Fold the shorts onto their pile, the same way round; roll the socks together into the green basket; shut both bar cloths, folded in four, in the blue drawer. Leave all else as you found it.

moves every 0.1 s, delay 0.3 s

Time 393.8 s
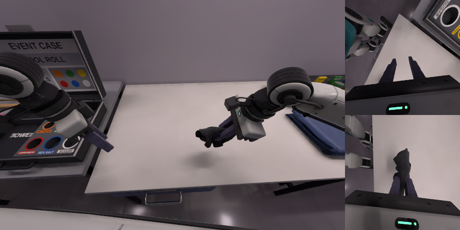C548 R543598312479596517507484598014e622547264 L442591299513599504430506572045e367525259 E505548

R512500499 L498500500499500504500
R503500500500501499500
hold
hold
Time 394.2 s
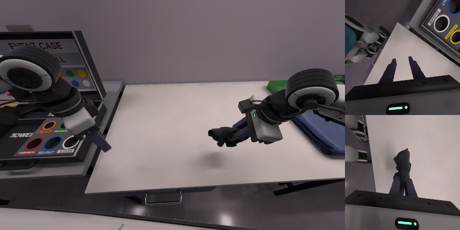C548 R556598311488597522513480597014e627544257 L439591299500600500430500571045e371520267 E505548

hold
hold
hold
hold
hold
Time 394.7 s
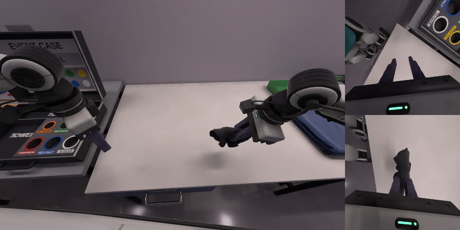C548 R557597311489597522513480597014e627544257 L439591299499600500430500571045e372520267 E505548

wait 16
B499500498
B499500492
B498500485
B497500478
L501500500 B497500470
L501500500 B496500463
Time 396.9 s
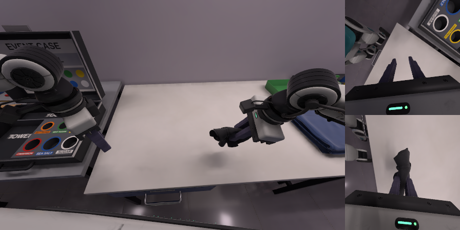C548 R557597311489597522513480597014e627544257 L439591299499600500430500571045e372520267 E505548

R501500500 B495500457
B494500452
B493501446
B493501440
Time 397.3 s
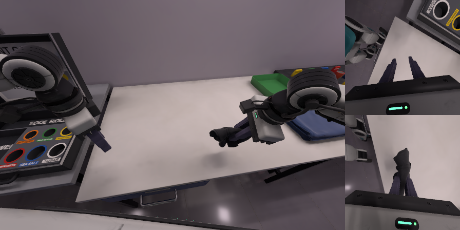C548 R557598311489597522513480597014e626544259 L439591299499600500430500571045e371520266 E505548

L500500500 B493500435
B492500431
R501500499 L501500500 B491501428
B491501425
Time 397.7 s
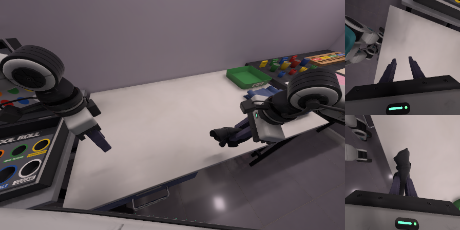C548 R557597311489597522513479597014e626544260 L440591299499600500430500571045e371520265 E505548

L500500500 B491501422
R500500501500501500500 B490500419
L500500500500501500500 B490500418
B490501418
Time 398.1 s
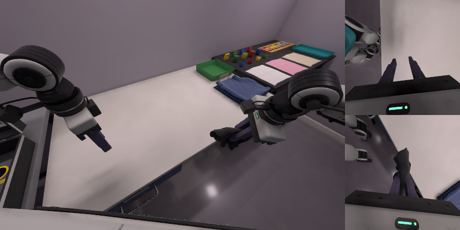C548 R557597311489597522513479597014e627544256 L440591299499600500430500571045e372520268 E505548

L500500500 B490501418
B490501418
B491501419
B491501421
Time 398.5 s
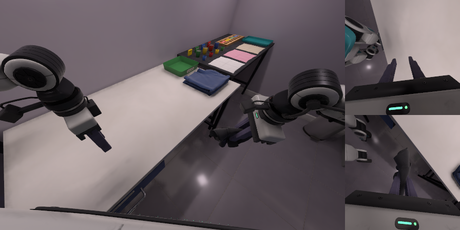C548 R557597311489597522514479597014e626544261 L440591299499600500431500572045e370520265 E505548

B491500423
B491500427
B492501430
B492501434
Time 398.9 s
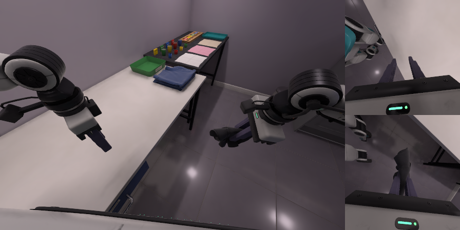C548 R557597311489597522514479597014e627544256 L440591299499600499431500572045e372520268 E505548

R499500500 B493500439
B494500445
L500500500 B494500450
L499500500 B494500456
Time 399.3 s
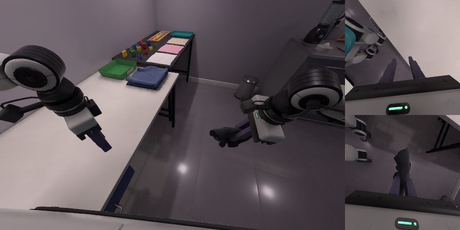C548 R557597311489597522514479597014e627544257 L440591299499600499431500572045e372520268 E505548

B495500462
B497501469
R499500501 B497501475
B498500482
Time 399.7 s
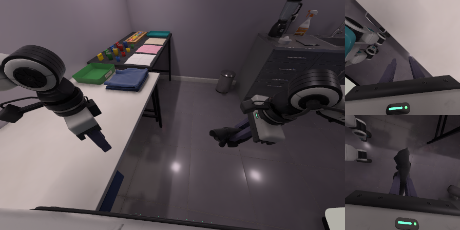C548 R557597311489597522514479597014e627544257 L440591299499600500431500572045e372520268 E505548

L499500499500499500500 B499499490
B501500497
R500500501500499500500 B505500500
B513500500
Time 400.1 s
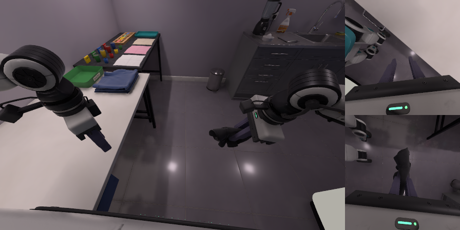C548 R557597311489597522514479597014e627544258 L440591299499600500430500572045e372520268 E505548

B522500500
B531500500
B539500499
B545500499
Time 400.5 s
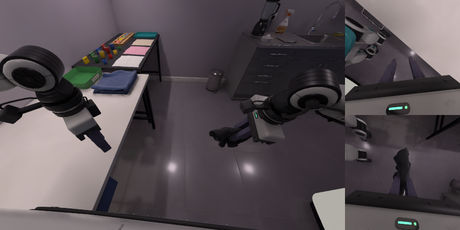C548 R557597311489597522513479597014e627544256 L439591299499600500430500571045e372520267 E505548

B551500500
B557500500
B561500499
B564500499
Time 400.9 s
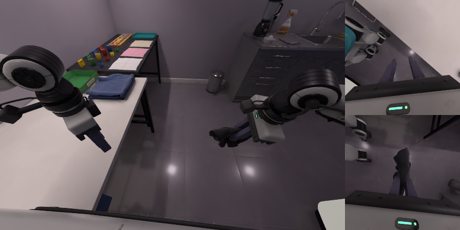C548 R557597311489597522513479597014e627544254 L439591299499600500430500571045e371520265 E505548

B567500500
B569500500
B569500499
B568500499
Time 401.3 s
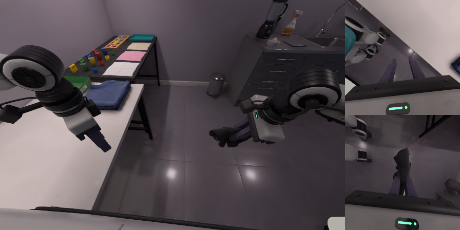C548 R557597311489597522513479597014e627544253 L439591299499600500430500571045e371520264 E505548

R500500499 B567500499
B564500500
B560500500
B556500499
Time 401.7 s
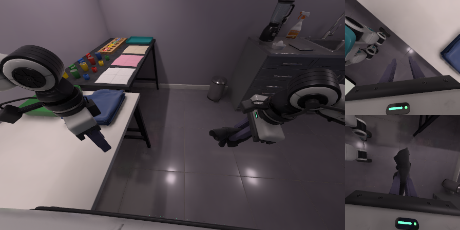C548 R557597311489597522513479597014e627544257 L439591299499600500430500571045e372520268 E505548

B550500499
B543500500
B536500500
B529500500
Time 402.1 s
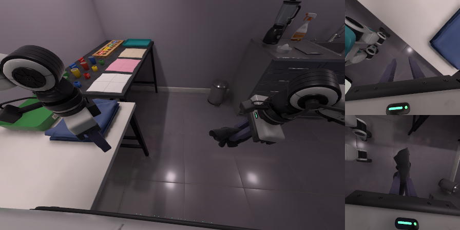C548 R557597311489597522513479597014e627544254 L439591299499600499430500571045e371520265 E505548

B521500500
B513500500
hold
B501500503
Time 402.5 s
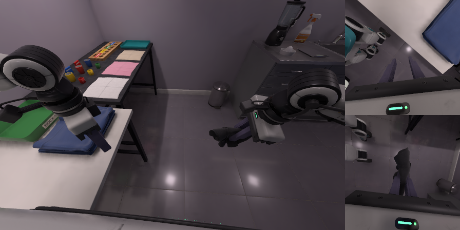C548 R557598311489597522513480597014e627544256 L439591299499600499430500571045e372520267 E505548

B500500509
B501500516
B502500522
R499500501 B503500528
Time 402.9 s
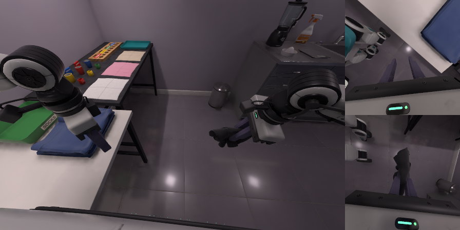C548 R557597311489597522513479597014e627544257 L439591299499600500430500571045e372520268 E505548

B504500534
L499500500 B504500540
B504500545
B504500550
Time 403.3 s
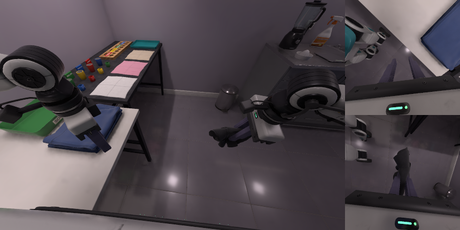C548 R556597311489597522513479597014e627544255 L439591299499600500430500571045e372520269 E505548

B505500555
B505500560
R499500500 B506500565
L499500499 B506501568
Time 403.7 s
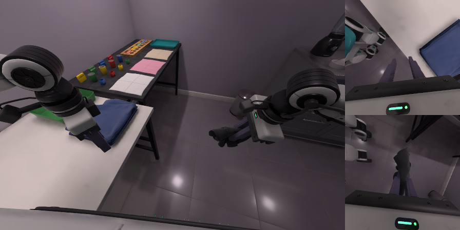C548 R556597311489597522513479597014e627544257 L439591299499600500430500571045e371520267 E505548

B506501571
B506501574
B507500578
B507500580
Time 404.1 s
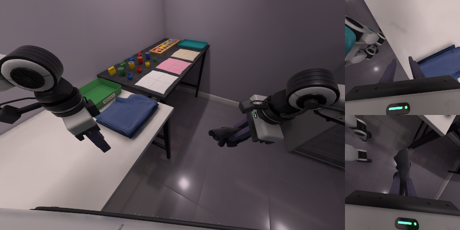C548 R556598311489597522513480597014e627544257 L439591299499600500430500571045e371520267 E505548

B507500581
B507501582
B507501584
B507501584
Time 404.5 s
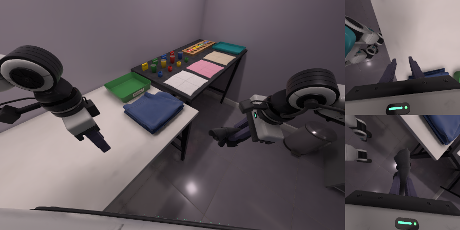C548 R556598311489597522513480597014e628544253 L439591299499600500430500571045e373520270 E505548

B507500584
B507500583
B507501582
B507501580
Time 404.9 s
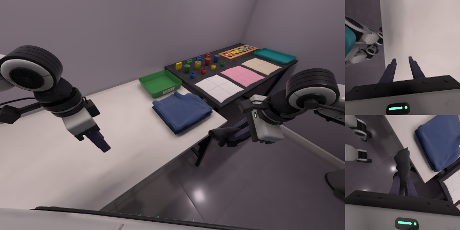C548 R556598311489597522513480597014e628544253 L439591299499600500430500571045e373520271 E505548

B507500579
B507500576
B506500573
B506501570
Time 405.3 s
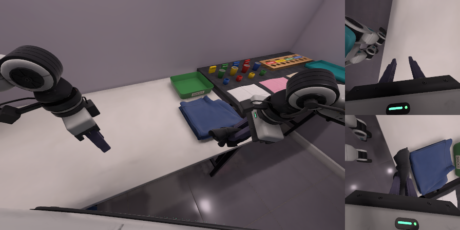C548 R556597311489597522513480597014e628544253 L439591299499600500430500571045e373520270 E505548

B506501567
B505500562
B504500558
L501500500500500500500 B504500553
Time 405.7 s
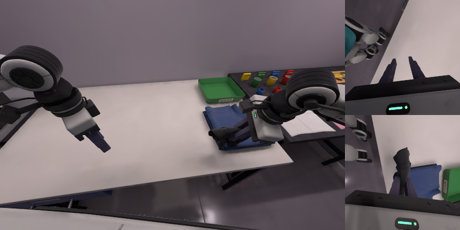C548 R556597311489597522513480597014e627544257 L439591299499600500430500571045e371520267 E505548

B505500548
B504500543
R501500500 B503500537
B503500531
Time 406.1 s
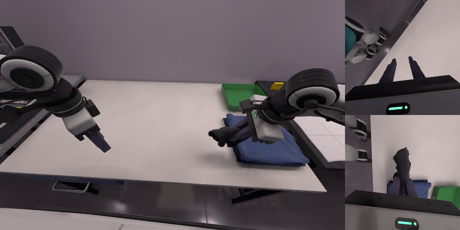C548 R556597311489597522513479597014e627544257 L439591299500600500430500571045e371521267 E505548

B502500525
B502500520
L501500500 B501500513
R501500499 B501500507
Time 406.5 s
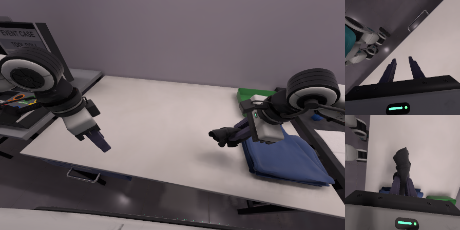C548 R556597311489597522513479597014e627544256 L439591299500600500430500571045e372521268 E505548

hold
hold
hold
hold
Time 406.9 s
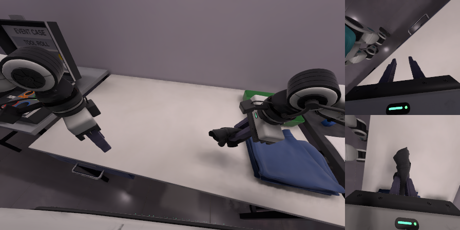C548 R557598311489597522513479597014e627544257 L439591299500600500430500571045e372520268 E505548

E495500
E473497
E443494
E416491
E408490
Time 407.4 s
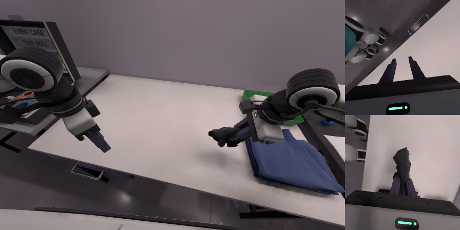C548 R556598312488597522512479597014e627544258 L438591298499600500429500570045e371520266 E504548

E422491
E452494
hold
hold
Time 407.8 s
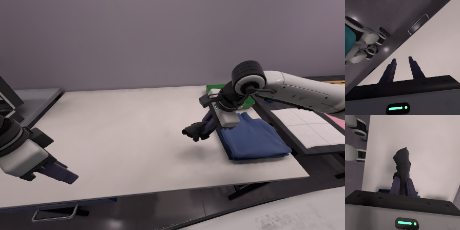C545 R522598326481597516475479595014e608545303 L418592271500600499408500539045e367521216 E483546

hold
hold
hold
hold
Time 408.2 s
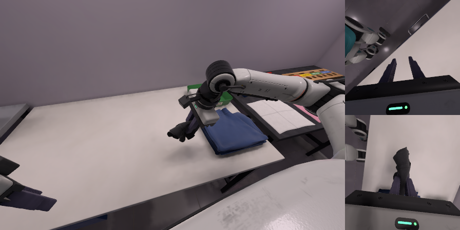C545 R514599328480597515468479592014e602545311 L415592264500600499405500532045e369521205 E478545

R507500509501501500500
R514500518502502500500
R517500521503502500500
R517499522503502500500
R516499522503502500500
R516500523503502501500
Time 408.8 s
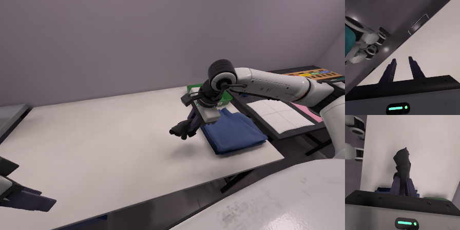C545 R517599332480597516469478593014e604545310 L415592264500600499405500532045e369521205 E478545

R517500524503502501500
R517500525503502500500
R517500525504502500500
R517499527504502500500
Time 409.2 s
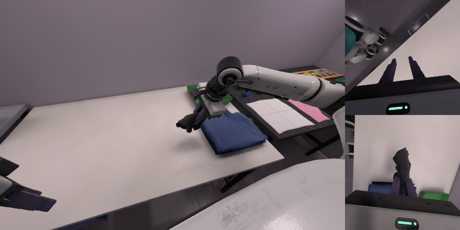C545 R524598342480596521472474592014e609544305 L415592264500600499405500532045e369521205 E478545

R517499528504503500500
R518500529504503500500
R518500530504503501500
R517499531504503501500
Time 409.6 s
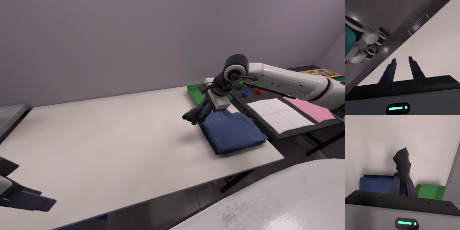C545 R533598355481594527476469592014e613543302 L415592264500600499405500532045e369521205 E478545

R517500531504503500500
R517500532504502500500
R517500533505502500500
R517500533505503500500
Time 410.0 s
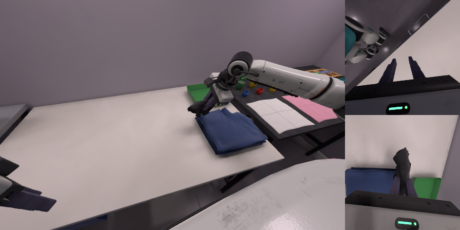C545 R541598368481593533480464591014e613543301 L415592264500600499405500532045e369521205 E478545

R516499533505504500500
R515499533505503501500
R515499533504503501500
R515500534504503500500e492498508
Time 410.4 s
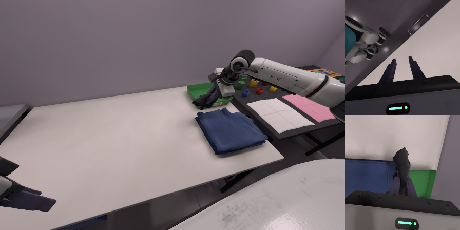C545 R547598380482591538483459590014e612544302 L415592264500600499405500532045e369521205 E478545

R514500534505503500500e491499509
R513502535505503500500
R513504535505503500500
R512505536505502500500
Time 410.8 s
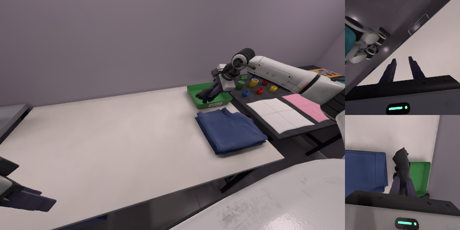C545 R555598397484588545488453588014e608544306 L415592264500600499405500532045e369521205 E478545

R511507534505502499500
R510508532505502499500
R508509528505503500500
R507509525505503500500
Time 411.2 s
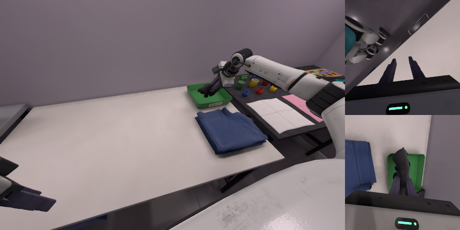C545 R560600413485585551491448585014e601546311 L415592264500600500405500532045e369521205 E478545

R505510521504502500500
R504512517503501500500
R503516513
R502521511
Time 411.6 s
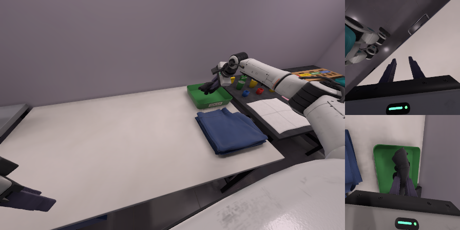C545 R564604425487582556494443582014e594549315 L415592264500600499405500532045e369521205 E478545

R501525510
R501526508
R500516504
hold
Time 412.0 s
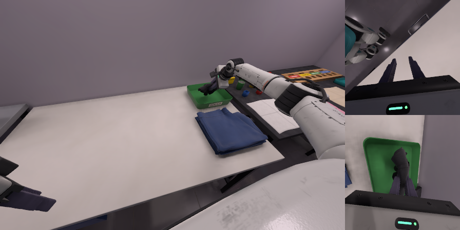C545 R565612430487581557495442581014e587552318 L415592264500600499405500532045e369521205 E478545

hold
R501500500
hold
hold
